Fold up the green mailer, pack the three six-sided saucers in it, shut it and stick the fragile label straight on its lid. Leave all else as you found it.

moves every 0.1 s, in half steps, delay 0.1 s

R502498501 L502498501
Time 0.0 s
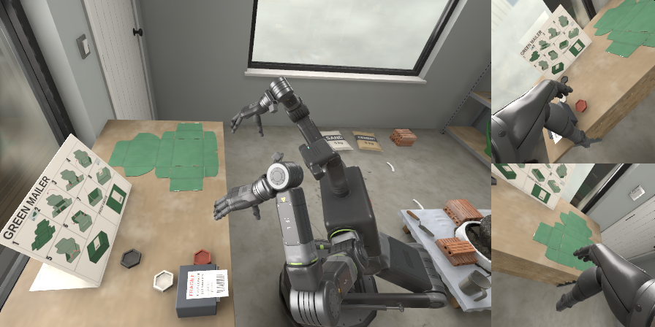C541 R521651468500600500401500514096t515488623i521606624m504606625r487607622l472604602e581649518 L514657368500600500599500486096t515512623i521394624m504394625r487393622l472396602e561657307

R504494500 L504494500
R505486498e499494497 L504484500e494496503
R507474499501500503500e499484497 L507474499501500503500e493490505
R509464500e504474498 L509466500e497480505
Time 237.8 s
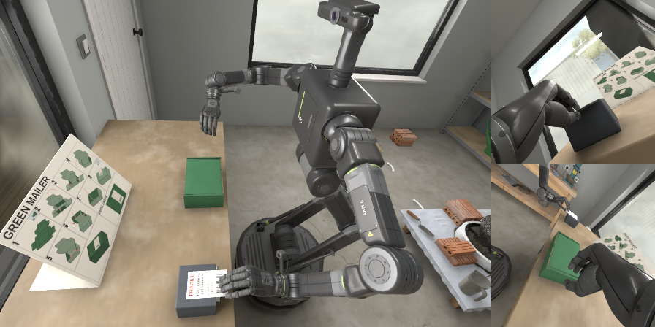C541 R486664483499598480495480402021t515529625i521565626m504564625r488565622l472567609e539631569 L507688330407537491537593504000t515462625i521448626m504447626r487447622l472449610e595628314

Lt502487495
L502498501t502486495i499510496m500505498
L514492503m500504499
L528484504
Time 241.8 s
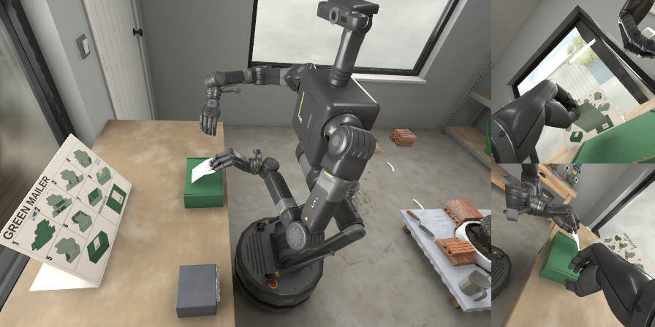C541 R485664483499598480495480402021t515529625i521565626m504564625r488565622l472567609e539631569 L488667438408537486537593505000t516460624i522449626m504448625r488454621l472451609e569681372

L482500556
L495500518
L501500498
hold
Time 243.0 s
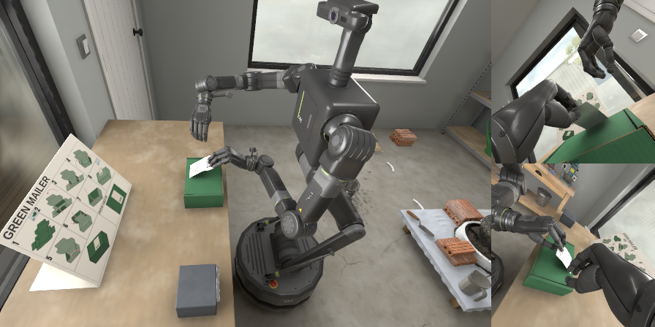C541 R475664468500598479494479402005t515537625i521557626m504557626r488557622l473558610e525636556 L487676446408537486537593505000t516460624i522449626m504448625r488454621l472451609e569683380

R458498435t500506500i500494500m500494500r500494500l500494500 L517534503e506502501
R461498439m500497500 L515532502t504488495m501505497
R477498459t500511496i500493497m500496498 L507520499
R493498484t502521491i499487495m500494497 L504508498
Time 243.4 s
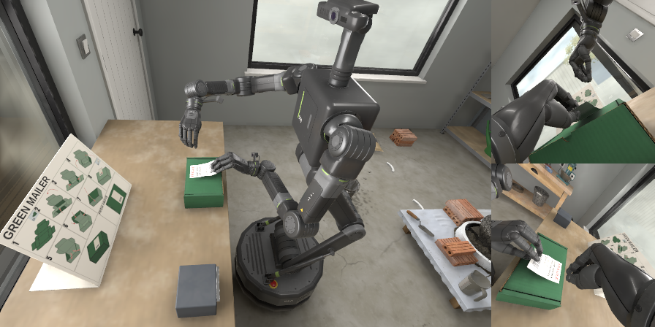C541 R467664456500598480494480402000t515542625i521552626m504552625r488551622l472553610e517638545 L490683447408537486536593505000t516460624i522449626m505449625r488454621l472451609e570683380

Rt503525489i499486494m500493497
Rt502516494i499489496m500496499 L503498499
Rt501506498i499494498m500499500
Rt500499500i499497499m500501500
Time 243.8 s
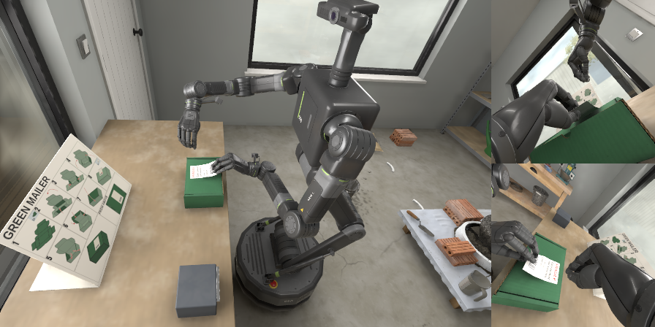C541 R467664456499598479494479402000t514545624i522552626m504550625r488551622l472552610e517638545 L490683447408537486537593505000t516460624i522449626m505449625r488454621l472451609e570683380

Ri499497499
Ri500497499m501500500 L502498497m500503499
Rt501503499i500497499
hold
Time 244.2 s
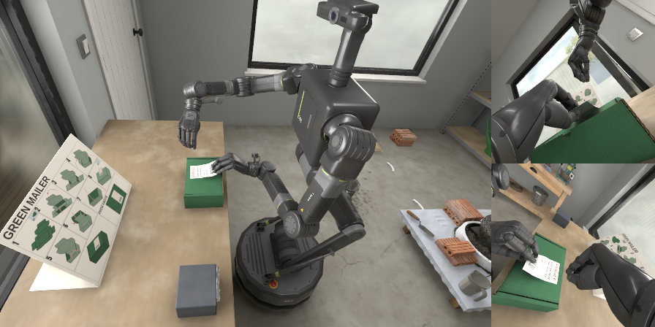C541 R467664456499598479494479402000t514543624i522552626m504551625r488551622l472552610e517638545 L490683447408537486537593505000t516460624i522449625m505449625r488454621l472451609e570683380

Rm500499500
L501498498
R508510491 L501498498500502500500
R518532476 L502498497500504500500
R528550463 L501498494
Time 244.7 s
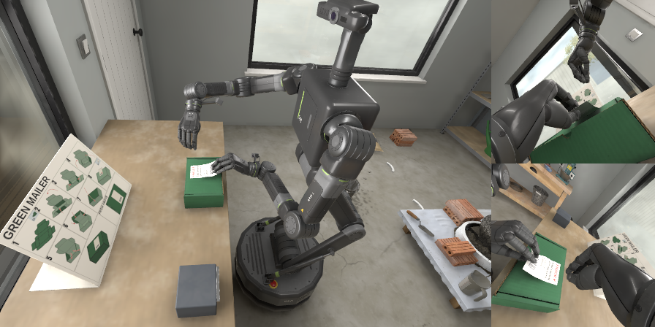C541 R469667454499598479494479402000t515543624i522552626m504551625r488551622l472552610e518639545 L490683447408537487537593505000t516460624i522449625m505449625r488454621l472451609e570683379

R530554459
R531556462e509524489
R530556464
R523546472
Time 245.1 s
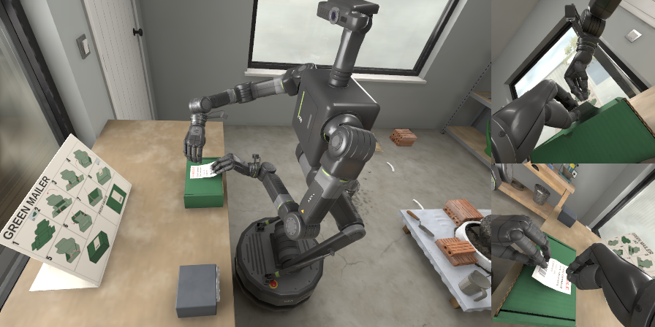C541 R475679447499598480494480402000t515543624i522552626m504551625r488551622l472552610e519645542 L490683446408537487537593505000t516460624i522449625m505449625r488454621l472451609e571683378

R512534484
R503524495
R501522498
R501522498 Lm500504498
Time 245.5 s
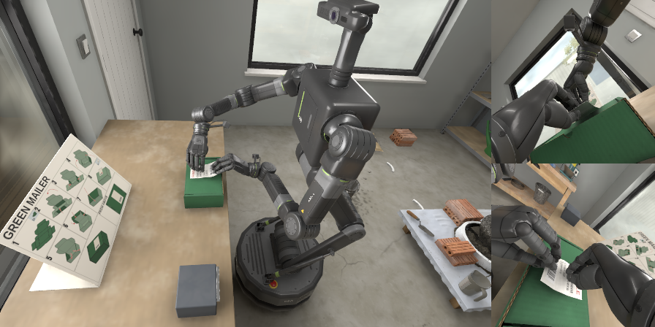C541 R476685444499598479494479402000t515543624i522552626m504551625r488551622l472552610e520648540 L490683446408537487537593505000t516460624i522450625m505449625r488454621l472451609e571683378

R502526501t501508497i499494498m500498499
R503528499t502521490i498486494m500494497
Rt504531482i498479490m501491495 L503496499
Rt505531481i497478489m501490494 L503496499502502501500t503486495i498507497
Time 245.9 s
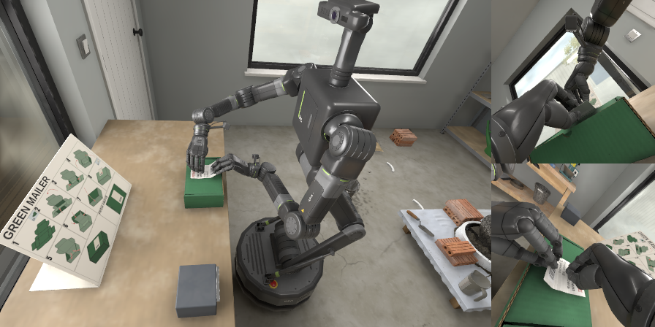C541 R476686444499598478494478403000t514548622i522551626m504550625r488551622l472552610e521649540 L490684446408537487537593504000t517461624i522450625m505450625r488452621l472451609e570683379

Rm501491495
L503494499
Rt506529483 Lt502486495i500506498m500502498r501503498
hold
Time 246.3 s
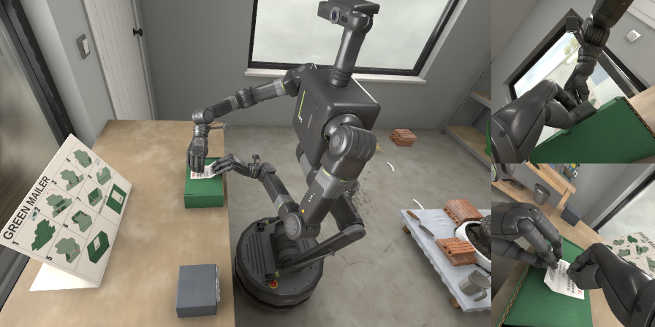C541 R476686444499597478494478403000t513549621i521551626m504550625r488551622l472552610e521649540 L490684446408537488537593505000t517462624i520450625m505450625r488452621l472451609e570683378

Ri498479490
hold
Rt505525486i499482492m500492496 Lt501493498i500503499m500501500r500501499
Rt503515492i499488495m500495498 L503492499t500499500i499500500m500500501r499500500
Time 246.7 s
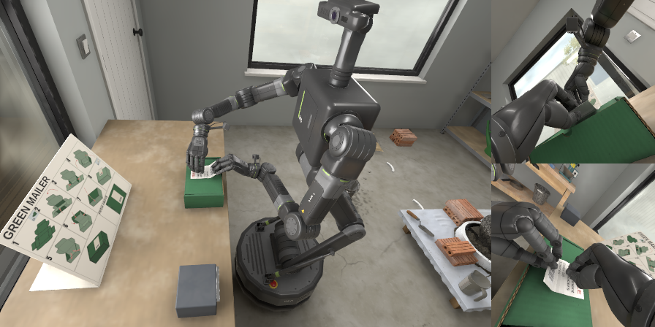C541 R476686444499597478494478403000t513549622i521551626m504551625r488551622l472552610e521649540 L490683446408537488537593505000t517462624i521450625m505449624r488452621l472451609e570683378

Rt502507496i500493497m500498499 L503490499t500501500i500499500m500499500r500499500l500499500
Rt502500499i502497499m500500501 Lt500501499i500498500m500498500r500498500l500498500
Rt500496500i500499500m500501501 L501492498t500500499i500497500m500497500r501497500l500497500
Rm499502501 L503492499t500500499i500496500m500496500r500497500l500496500
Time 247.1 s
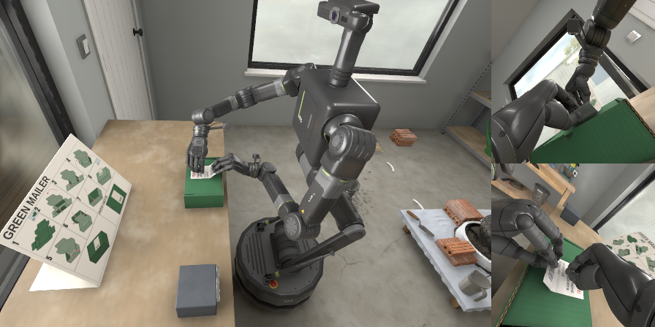C541 R476686444499597478494478403000t514546622i523551626m503550624r488551622l472552610e521649540 L490682446408537488537593505004t517467625i521449625m505448624r488450621l473449609e570683378

Rt501504498i499496499m500500501 L503492499t499505499i500486501m500490500r500489500l499489500
Rt503518492i498489495m500496499 Lt498506499m500489501r500491500l499487500
Rt505530484i497482491m501492497 L503494499t498506499i500491500r500491500l500491500
Rt505530483i497481490m501492496 L507494499t497503499r500493501l500493500
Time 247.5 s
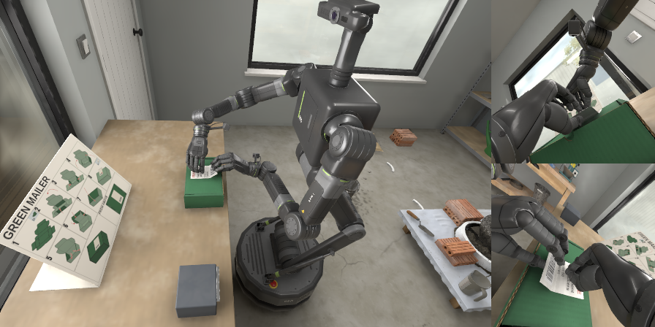C541 R476686444498597478494478403000t514548621i523550626m503550624r488551622l472552610e521649540 L491682446408537488537593505022t517474625i521437626m505438625r488441621l472438609e570683378

Rt505527484 L510496499m499499500l501496500
L512498500t497497499
Rt507526485m503492496 L515498502t497496499
Ri499480490 L518498501t497496499m500499500
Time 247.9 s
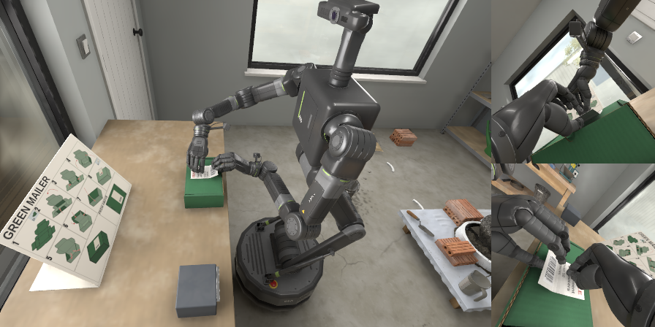C541 R477686444499597478494478403000t512551620i520550625m502550624r487551622l472552610e521649540 L491681446408537488536593505027t516478625i521436625m504436625r488435622l473433609e571683378

Rm503491496 L518496501t497495498
Rt506523486i500483492m502492496 L518496501t497495498
Rt504515491i499488495m501494498 L518496501t497494498
Rt502507496i501493498m500496499 L520496502
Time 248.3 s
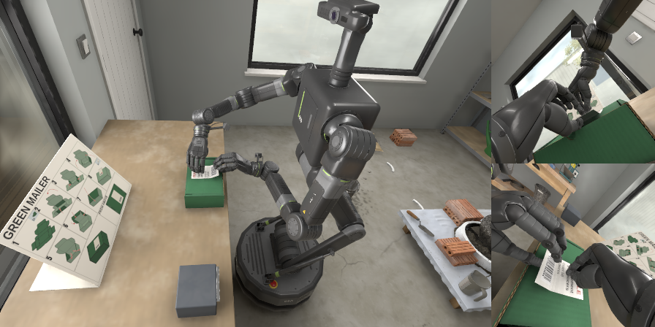C541 R476686444499597478494478403000t512552620i521550625m503552624r488551622l472552610e521649540 L494681446408537488536593505026t515477624i521436625m504435625r488435622l473433609e572683378

Rt501499499i502498499m500498500 L520494502t498494499
Rt499493501i499501500m500500501 L516496500t499494499
Ri499502500m500501502 L522496501
Ri500502501 L535494504t500494499e513504498
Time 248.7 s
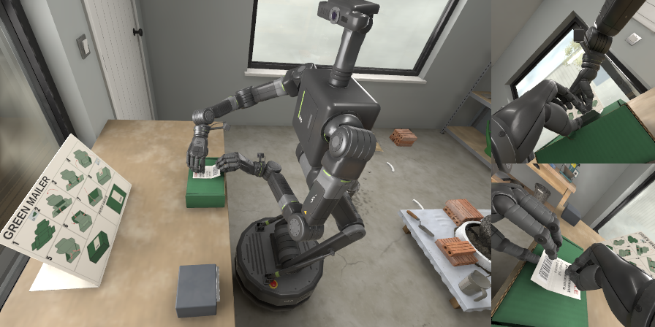C541 R476687444499598478494478403000t513548620i523549625m503549623r488551622l472552610e521649540 L496681447408537488536593505025t514475624i521436625m504435625r488435622l473433609e574683378

Rt499496500i501502501 L544492507t500495499e517504498
Ri501502501m499503503 L543494506t501500501e521504500
Rm499503503 L529498502t501500501
Rt498496501i501502501 L512500500
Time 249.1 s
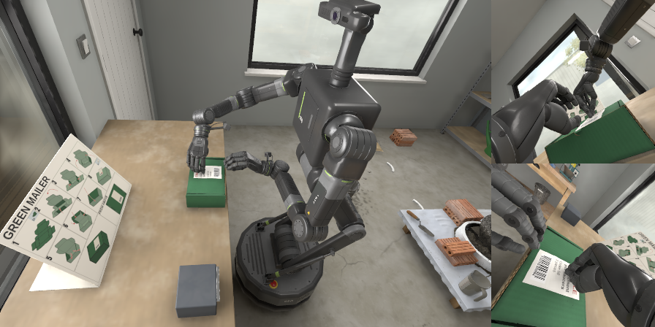C541 R477686444498598478494478403000t513547619i524550626m503549623r488551622l472552610e521649540 L505680448408537488537593505021t514471624i521436625m504435625r488435622l473433609e577684377

Lt501500500
Rm499504503
hold
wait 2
L494500499
